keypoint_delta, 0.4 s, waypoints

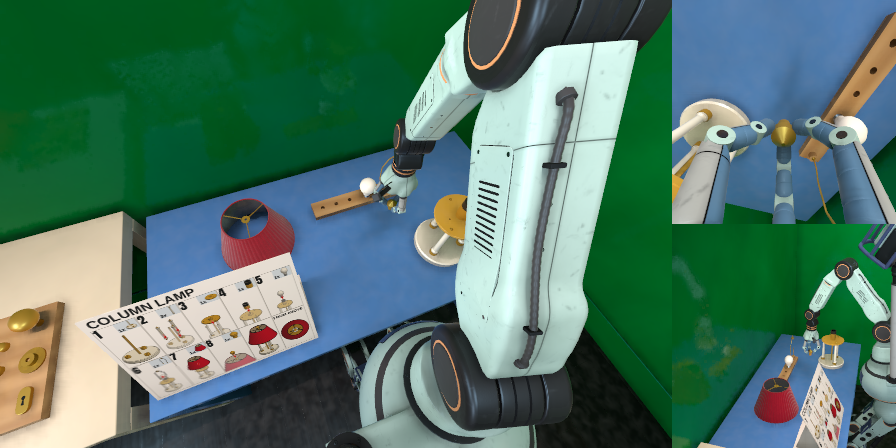R 165 646 433, 0 100 0, -24 0 97, 23, tips 0 -20 146, 17 10 146, -16 9 145. Base. Head -18 61. Camera 793, 0 87 49, 100 0 0

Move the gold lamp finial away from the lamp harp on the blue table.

R451589491495501514502501486t500509496i488493494m512493494 B500500500 E501500
